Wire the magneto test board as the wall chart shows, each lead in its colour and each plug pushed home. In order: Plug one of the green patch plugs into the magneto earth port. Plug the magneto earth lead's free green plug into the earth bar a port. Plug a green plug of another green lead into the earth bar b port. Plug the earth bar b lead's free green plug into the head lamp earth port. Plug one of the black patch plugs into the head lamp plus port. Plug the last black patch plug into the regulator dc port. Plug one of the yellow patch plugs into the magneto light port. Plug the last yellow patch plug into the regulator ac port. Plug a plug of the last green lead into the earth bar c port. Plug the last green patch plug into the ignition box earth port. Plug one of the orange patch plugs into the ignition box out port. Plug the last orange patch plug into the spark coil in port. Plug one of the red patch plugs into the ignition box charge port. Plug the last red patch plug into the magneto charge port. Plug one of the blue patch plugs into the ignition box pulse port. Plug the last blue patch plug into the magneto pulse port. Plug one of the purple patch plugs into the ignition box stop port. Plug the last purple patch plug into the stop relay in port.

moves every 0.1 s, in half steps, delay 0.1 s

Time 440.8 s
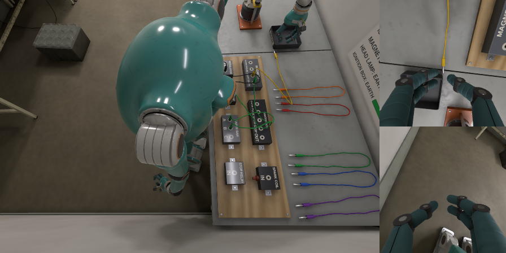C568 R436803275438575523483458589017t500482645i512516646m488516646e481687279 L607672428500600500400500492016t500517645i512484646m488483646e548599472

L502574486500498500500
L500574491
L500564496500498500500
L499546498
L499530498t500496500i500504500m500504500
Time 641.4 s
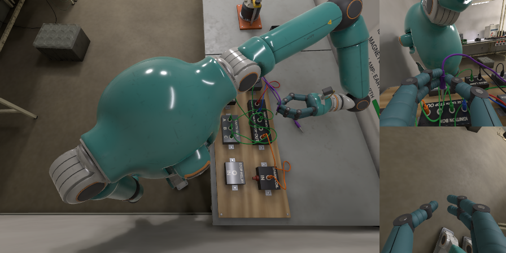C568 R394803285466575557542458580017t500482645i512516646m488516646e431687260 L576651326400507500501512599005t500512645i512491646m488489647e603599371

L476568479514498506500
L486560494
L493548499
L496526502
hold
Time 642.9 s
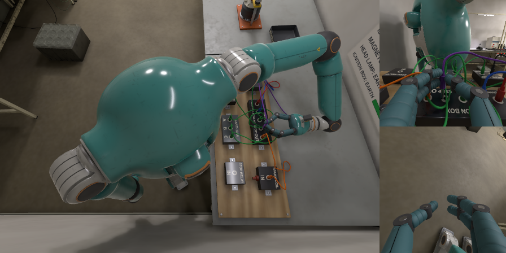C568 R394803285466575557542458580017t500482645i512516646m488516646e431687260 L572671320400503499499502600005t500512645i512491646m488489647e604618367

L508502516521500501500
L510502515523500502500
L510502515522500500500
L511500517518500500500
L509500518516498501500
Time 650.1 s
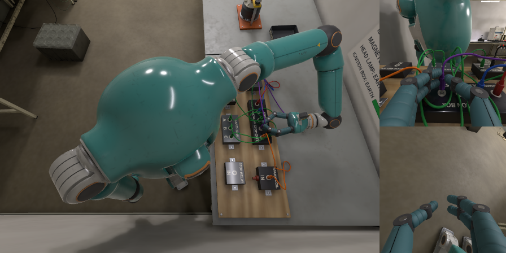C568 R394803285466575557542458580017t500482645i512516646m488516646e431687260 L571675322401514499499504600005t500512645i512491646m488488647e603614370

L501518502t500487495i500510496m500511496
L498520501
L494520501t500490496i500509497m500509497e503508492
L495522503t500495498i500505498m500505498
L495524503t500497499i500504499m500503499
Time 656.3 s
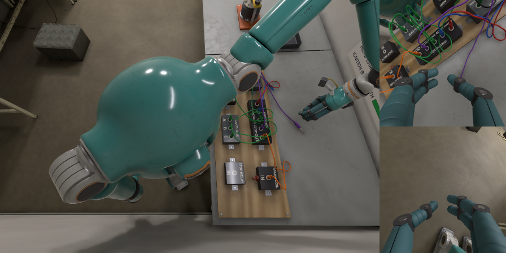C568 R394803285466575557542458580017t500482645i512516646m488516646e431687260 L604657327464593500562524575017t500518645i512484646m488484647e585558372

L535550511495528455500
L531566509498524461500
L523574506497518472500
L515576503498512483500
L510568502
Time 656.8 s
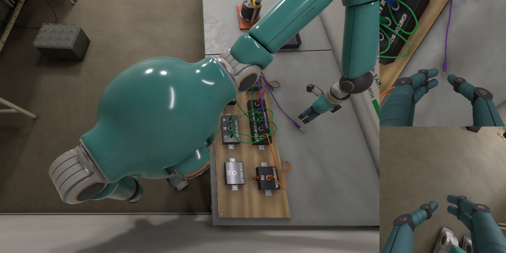C568 R394803285466575557542458580017t500482645i512516646m488516646e431687260 L612673329498600499582502558017t500518645i512484646m488484647e585557370

L505552502
L503530501
L500510500
hold
hold
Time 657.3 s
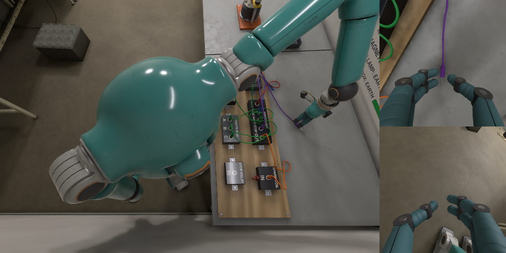C568 R394803285466575557542458580017t500482645i512516646m488516646e431687260 L613683329500600499582501557017t500518645i512484646m488484647e591565370

L499528503501502497500
L497556504
L497554504500502500500
L499534503
L500518500
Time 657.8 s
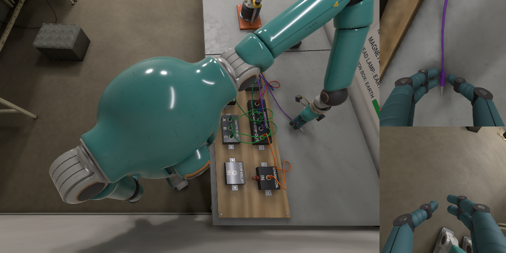C568 R394803285466575557542458580017t500482645i512516646m488516646e431687260 L613693330500600500583500556017t500518645i512484646m488484647e595573371

L500510500
hold
L501504502t500497500i500503500m500504500
L501508502t500496500i500504500
L501512502t500496500m500504500
Lt500496500i500504500m500504500
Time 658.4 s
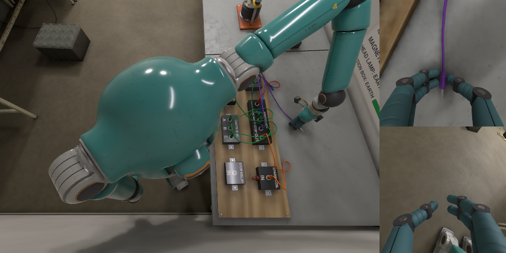C568 R394803285466575557542458580017t500482645i512516646m488516646e431687260 L613694330501600500583500556012t500515645i512486646m488486646e596575372

Lm500504501
Lt500496500i500503500
Lt500501500i500504500m500499500
Li500504501
Lt500499500i500499500m500501500
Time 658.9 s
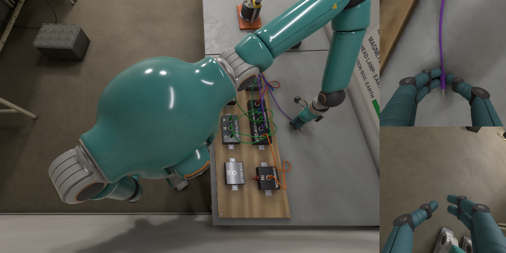C568 R394803285466575557542458580017t500482645i512516646m488516646e430687260 L613694330501600500583499556009t500515645i512490646m488488646e596575372

Lt500489496i500505498m500508498
Lt500480492i500511495m500514495
L500508500t500479490i500514494m500516494
L500500500t500483492i500512495m500514495
L500488500t500485493i500511495m500513495
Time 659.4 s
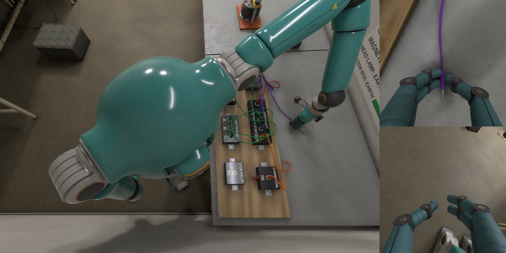C568 R394803285466575557542458580017t500482645i512516646m488516646e431687260 L613694330501600500583500556004t500512644i512491646m488489646e596575371

L500470500m500512495
L500448496t500486494i500510496
L496430488t500487494
L496410475m500511495
L494398462
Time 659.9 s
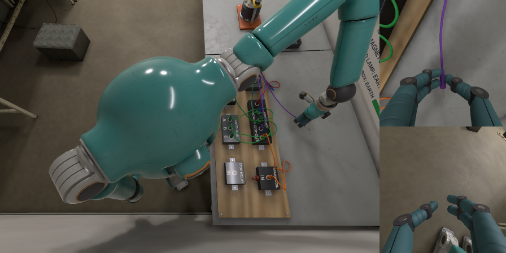C568 R394803285466575557542458580017t500482645i512516646m488516646e431687260 L613678327501600500583500556005t500512645i512491646m488489646e589561369

L488398446
L482404433499498503500
L473420426497490511500i500509496
L470436423494482519500
L464454426491476527500t500488495m500511496
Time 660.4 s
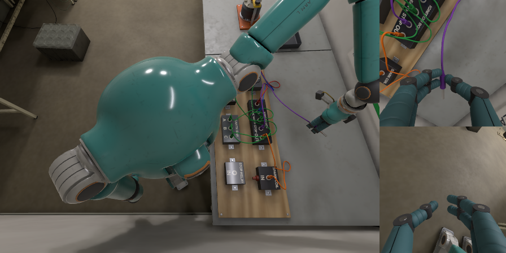C568 R394803285466575557542458580017t500482645i512516646m488516646e431687260 L607654309494600497579506561005t500512645i512491646m488489646e585556369

L461464432490472534500
L455474438490470539500
L451482444493468539500
L449490448495468543500
L447494453498468544500
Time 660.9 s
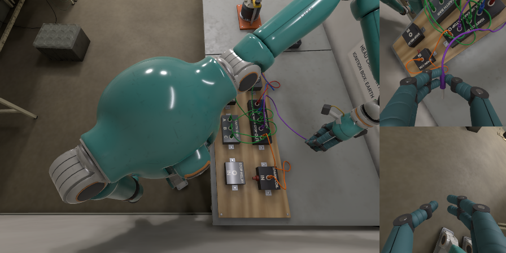C568 R394803285466575557542458580017t500482645i512516646m488516646e431687260 L593647293463591485551534579005t500512645i512491646m488489647e595571370

L444498457500468545500
L442502460501470547500
L439506464503472546500
L436510467506474546500
L434512473507476548500
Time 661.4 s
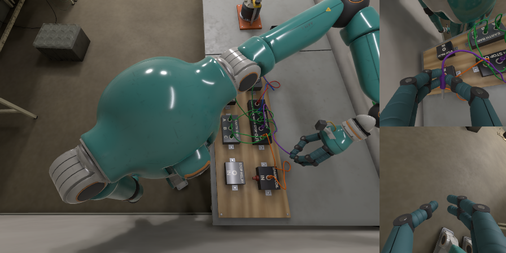C568 R394803285466575557542458580017t500482645i512516646m488516646e431687260 L577647282433569473511545589005t500512645i512491646m488489647e602590370

L432516476509478549500
L431520479511480548500
L430522482512482550500
L429526484512484550500e498590501
L429530489514488549500e488610504
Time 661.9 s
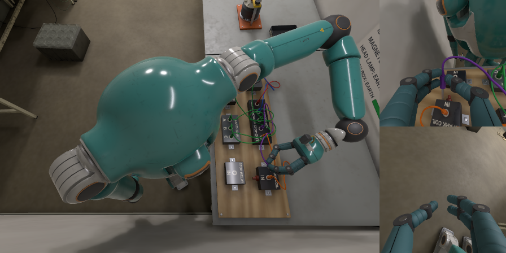C568 R394803285466575557542458580017t500482645i512516646m488516646e431687260 L557651277414537465476531592005t500512645i512491646m488489647e604611370

L429536493516490548500e474624506
L435538495514492545500e462624506
L445544499513494538500e455612505
L460544500509498531500e458590501
L471540501505500518500e468560498
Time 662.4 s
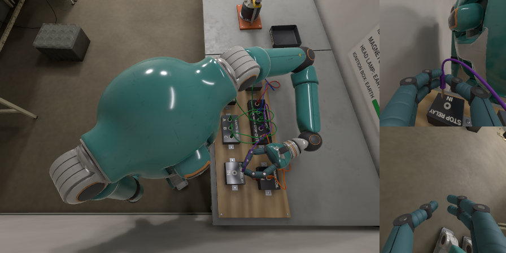C568 R394803285466575557542458581017t500482645i512516646m488516646e431687260 L541661275408505462463507592005t500512645i512491646m488489647e594641371

L482538500504500507500
L493522499
hold
hold
L500500500
L501502502
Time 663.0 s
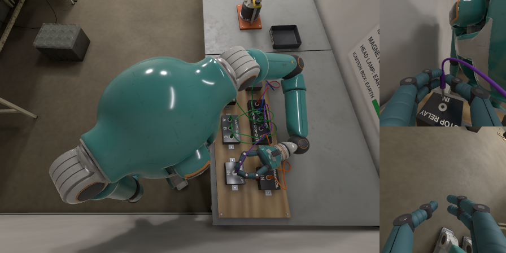C568 R394803285466575557542458580017t500482645i512516646m488516646e431687260 L539666275407503462462505593005t500512645i512491646m488489647e591646370

L509512504499500498500
L515524508496500497500
L506524504
L496520497
L494514496
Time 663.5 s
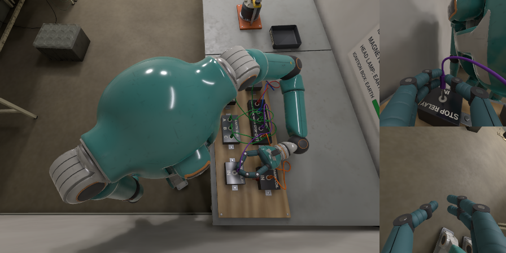C568 R394803285466575557542458580017t500482645i512516646m488516646e431687260 L540671276407503462463507592005t500512645i512491646m488489647e590648370

L495512498
L497510499
L500508500
L500508500
L500510500
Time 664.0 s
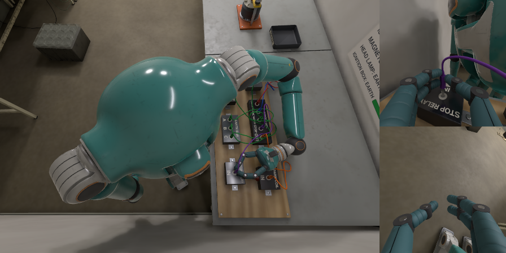C568 R394803285466575557542458580017t500482645i512516646m488516646e431687260 L540673276407503462462507592005t500512645i512491646m488489647e589650370

hold
hold
hold
L502500499503500501500t500484492i500512495m500514494
Lt500483491i500513494m500515493
L502502499
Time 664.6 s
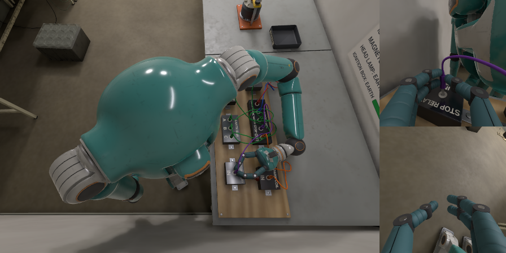C568 R394803285466575557542458580017t500482645i512516646m488516646e431687260 L540674276407503462462506593005t500512645i512491646m488489647e589650369

L502506499502500499500
L501506502
L499506503
L498508501
hold
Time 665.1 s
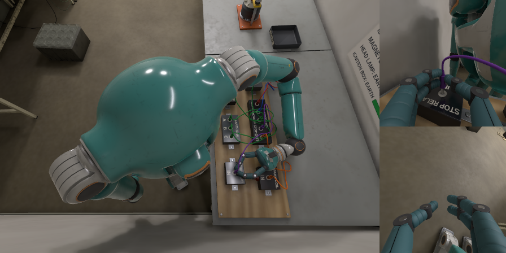C568 R394803285466575557542458580017t500482645i512516646m488516646e431687260 L540675276407504462463505593004t500511644i512491646m488489647e589650369

L500506500
L501506502
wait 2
L500502500
hold
Lt500484492
Lt500488495i500508496m500511495
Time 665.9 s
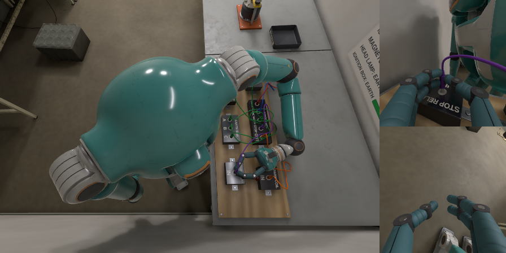C568 R394803285466575557542458580017t500482645i512516646m488516646e431687260 L540676276407504462462505593005t500511644i512490646m488488647e589650369

Lt500498499i500500499m500502498
Lt500504501i500495501m500497500
Lt500505501i500495501m500497500
Lt500505501i500495501m500497500
L500498500t500503501i500498501
L495492498504498491500t500501500i500499500m500499500
L490488498511498481500t500496500i500504500m500504500
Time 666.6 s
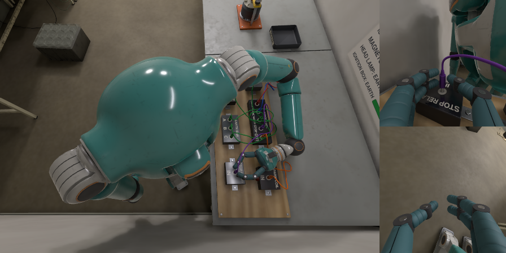C568 R394803285466575557542458580017t500482645i512516646m488516646e431687260 L539675276408507462462505592015t500517646i512485647m488485647e590649370

L493492499t500495500i500506500m500505500
L497500499503500496500t500495500m500505500
Lt500499500i500506500m500499500
L500504500i500506499
Lt500492497i500506498m500507498
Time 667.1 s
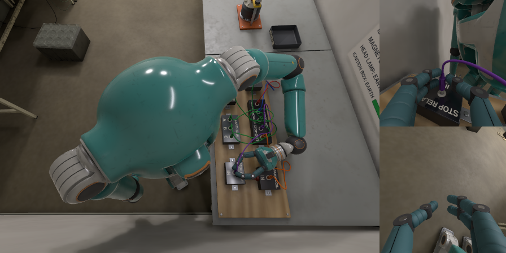C568 R394803285466575557542458580017t500482645i512516646m488516646e431687260 L539675276409514462462503592009t500514646i512491647m488486647e591646370

Lt500478489i500516492m500518493
L500504500t500467479i500525485m500527486
L500508500t500465476i500528483m500529484
L501514502t500466477i500527484
L501520502e503500496
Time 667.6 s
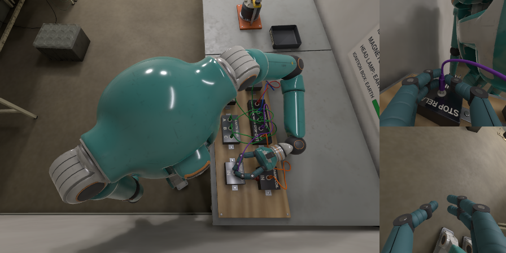C568 R394803285466575557542458580017t500482645i512516646m488516646e431687260 L538675276408513462462504593003t500510644i512492646m488488646e591647370

L501524502e500502496
L501528502t500468479e496508497
L504530503e495510498
L504524503502500499500e496508500
L504520503e496506500
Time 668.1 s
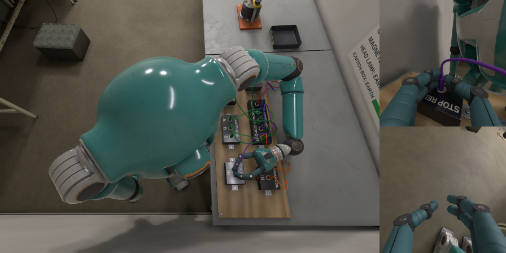C568 R394803285466575557542458580017t500482645i512516646m488516646e431687260 L538678276408513462462504593003t500510644i512492646m488487646e591648369

L504520503
hold
hold
L505510504t500471482i500524486m500527487
L506500504t500484492i500512493m500515493
L510498506t500501500i500497499m500502499
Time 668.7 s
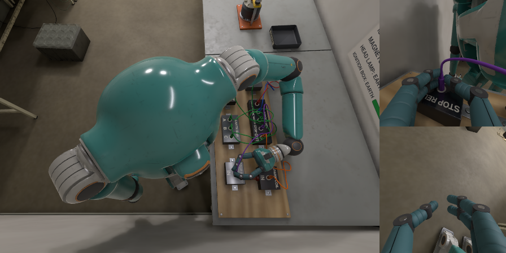C568 R393803285466575557542458580017t500482645i512516646m488516646e430687260 L538678276408514462462504593003t500509644i512492647m488487647e591647369

L517496507t500508502i500492500m500497500
L531488509t500509502i500493500m500498500
L543478509502500499500i500494499
L544462498504500491500t500502500i500498500m500499500
L542446485507500483500
